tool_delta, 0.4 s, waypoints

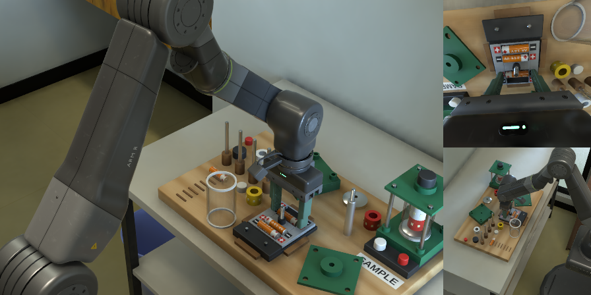R 131 886 988, 0 100 0, -67 0 74, 60. Base. Camera 946, 0 59 80, 100 0 0

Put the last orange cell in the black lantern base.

R500500492500500499506 B500500500
